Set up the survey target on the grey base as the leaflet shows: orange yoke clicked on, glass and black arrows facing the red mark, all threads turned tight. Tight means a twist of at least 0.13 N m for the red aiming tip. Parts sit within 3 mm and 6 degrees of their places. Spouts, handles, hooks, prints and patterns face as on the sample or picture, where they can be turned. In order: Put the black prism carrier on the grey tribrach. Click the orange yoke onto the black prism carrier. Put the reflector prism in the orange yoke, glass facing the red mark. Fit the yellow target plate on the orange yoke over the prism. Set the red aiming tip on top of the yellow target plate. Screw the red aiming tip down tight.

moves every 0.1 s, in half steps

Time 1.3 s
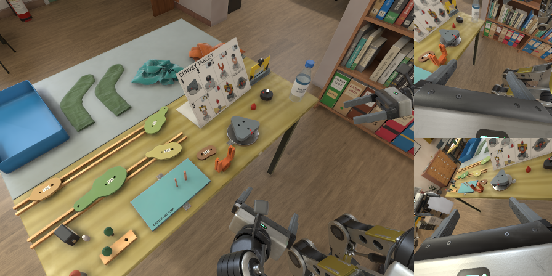C554 R604630366412547506527539588110e704655354 L537638299547550572583502445110e554644211

hold
B500500504
B500500514
B500500528
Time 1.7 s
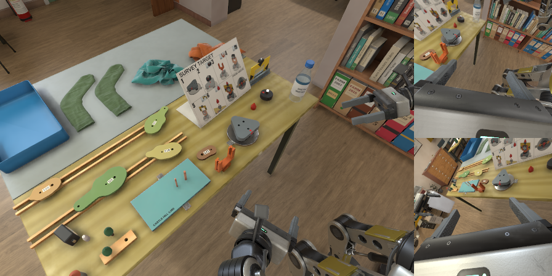C554 R602630365412547504525539589110e702654355 L537638296545550574585502447110e555644210

L500500498 B500500541
R498500498 B500500552
B500500561
B500500568
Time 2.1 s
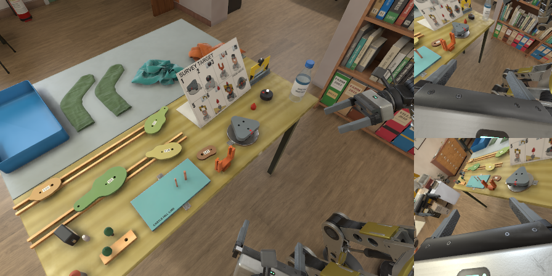C554 R587630357412547489509539591110e689655363 L534638278532550580593502462110e566644197

L500500498 B500500572
B500500572
B500500570
B500500565
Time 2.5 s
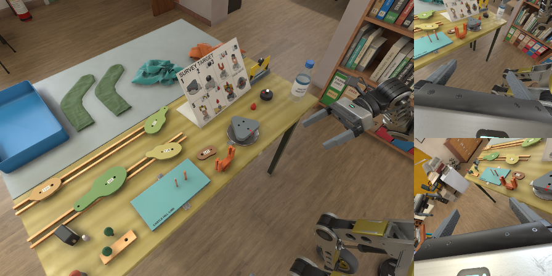C554 R570630343417547470489539591110e668655372 L536638254514550585599502483110e585644183

B500500558
B500500548
L500500502 B500500537
R500500502 B500500524
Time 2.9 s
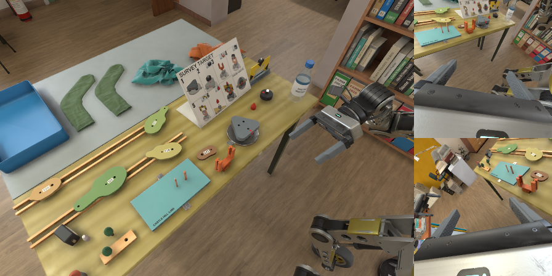C554 R561630332422547459477539589110e652655375 L539638240502550587600502497110e599644175

L498500502
L498500502 B507500494
B519500480
R498502504 B533499467
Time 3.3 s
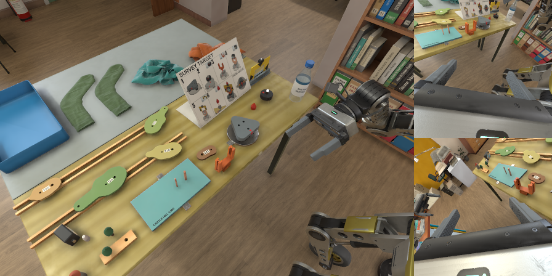C554 R559629338420547461480539590110e650655376 L534638246504550586600502494110e595644177

L496502504 B545498455
B553497446
B558497441
R500500502 L500500502 B558497441
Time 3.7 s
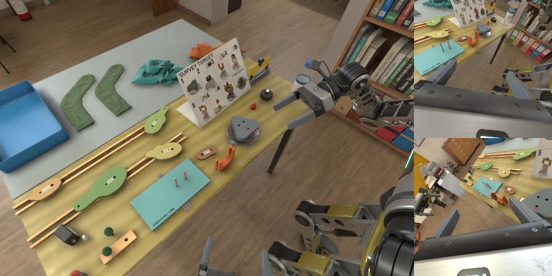C554 R551630365415547475495539592110e649654387 L511639280519550584597502477110e562644199

B555497444
B549497450
B539498459
B526499472
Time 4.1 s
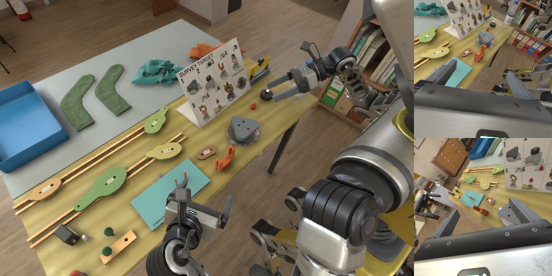C554 R549630389412547488508540591110e649654397 L497639310531550581593501463110e533644225

R502498496 L502498496 B512500487
R500498496 L501498494
R500498496
hold
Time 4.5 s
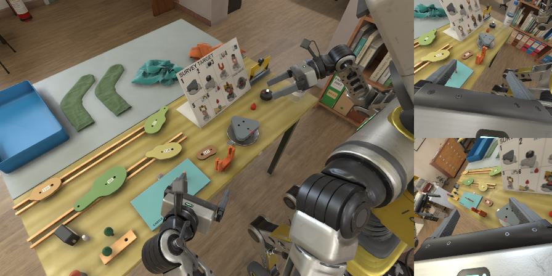C554 R549629390412547489509539591110e649654399 L496638312532550580593502462110e530644229

hold
hold
L503508510498502500500
L508516523498506500500
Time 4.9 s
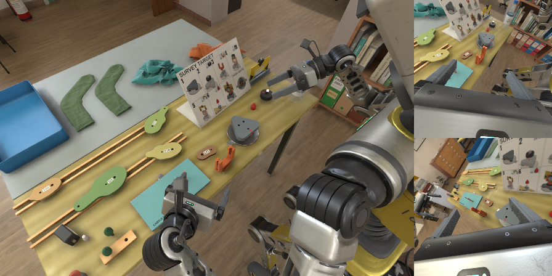C554 R549629390412547489509539591110e649654398 L497640313533551580592501461110e530644229

L514530543496512502500
L521544558494516502473
L524552572492520503500
L527558580490522505466
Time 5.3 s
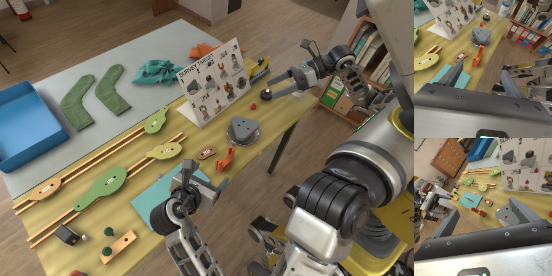C554 R549629391412547489509539591110e649654399 L502650327542555572586501449068e521643232

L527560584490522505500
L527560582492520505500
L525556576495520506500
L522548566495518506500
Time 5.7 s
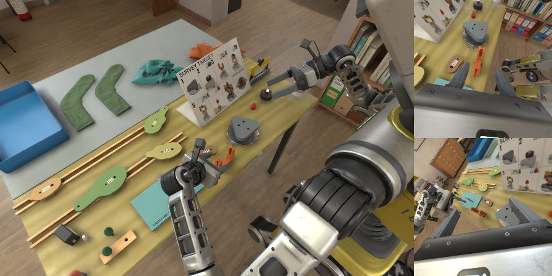C554 R549629391412547489509539591110e649654399 L508662345551561561576500435058e506641243

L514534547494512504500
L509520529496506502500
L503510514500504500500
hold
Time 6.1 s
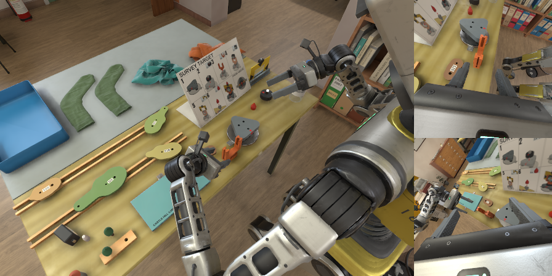C554 R549629391412547489509539591110e649654399 L509667350553563557573500431058e502644252

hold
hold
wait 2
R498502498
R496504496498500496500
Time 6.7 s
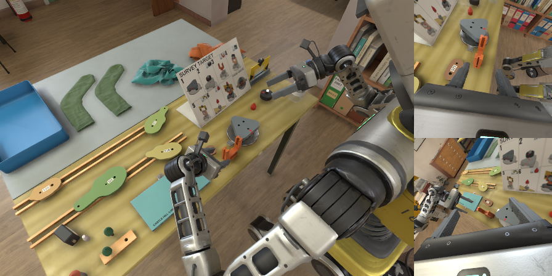C554 R549630390412547489509540591110e648655398 L509667350553563557573500432058e502644252

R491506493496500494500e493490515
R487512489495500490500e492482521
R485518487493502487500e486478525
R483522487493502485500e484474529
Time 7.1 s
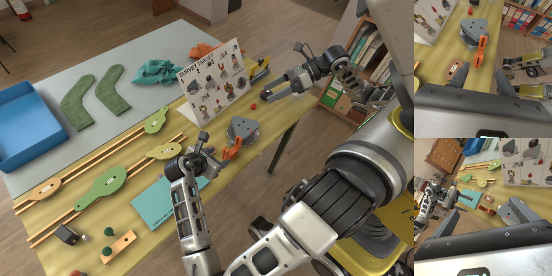C554 R546633388417553487513543589110e646651402 L509667350553563557573500432058e502644252

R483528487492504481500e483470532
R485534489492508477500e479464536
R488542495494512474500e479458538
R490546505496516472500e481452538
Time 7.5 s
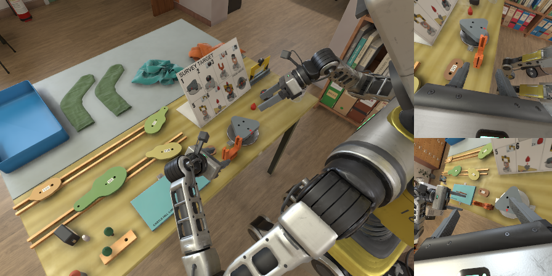C554 R542641386427567490528544586110e642643410 L509667350553563557573500432058e502644252

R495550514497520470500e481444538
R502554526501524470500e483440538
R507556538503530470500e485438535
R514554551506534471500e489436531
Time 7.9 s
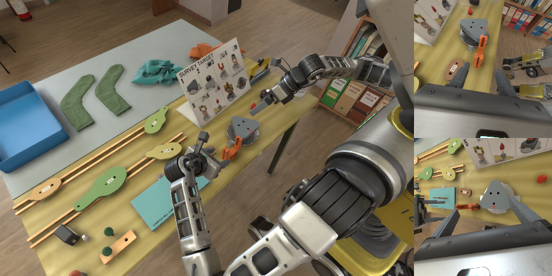C554 R543653393443582504554533577110e638631418 L509667350553563557573500432058e502644252

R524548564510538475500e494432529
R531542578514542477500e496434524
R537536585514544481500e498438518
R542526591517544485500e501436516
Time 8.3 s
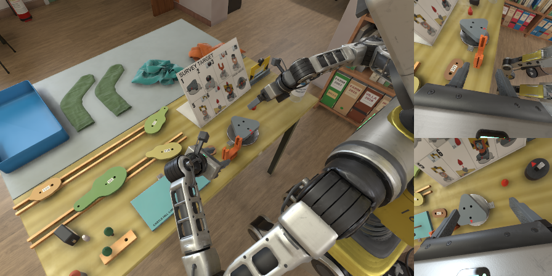C554 R550662411463588528580515558110e637616423 L509667350553563557573500432058e502644252

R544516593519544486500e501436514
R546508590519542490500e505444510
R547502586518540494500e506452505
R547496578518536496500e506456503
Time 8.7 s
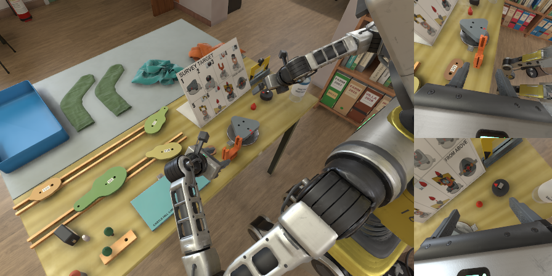C554 R560664431481585550595503531110e638604426 L509667350553563557573500432058e502644252

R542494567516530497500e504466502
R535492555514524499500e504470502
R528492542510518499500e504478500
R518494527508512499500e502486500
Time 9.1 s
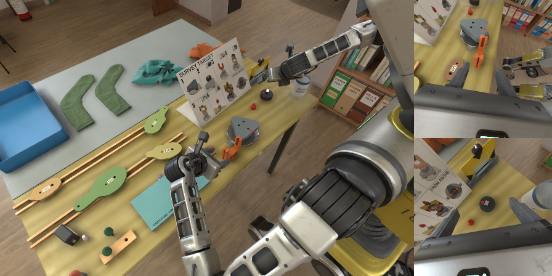C554 R568662442491580560599500514110e639597426 L509666350553563557573500432058e502644252

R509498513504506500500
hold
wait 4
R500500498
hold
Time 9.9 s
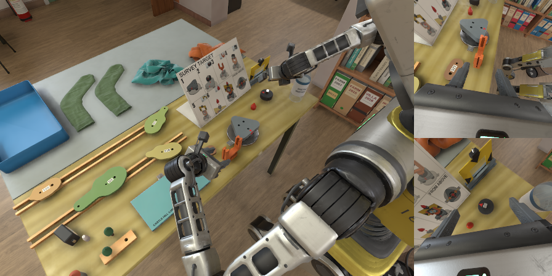C554 R568662443492579561599500513110e639596426 L509667350553563557573500432058e502644252

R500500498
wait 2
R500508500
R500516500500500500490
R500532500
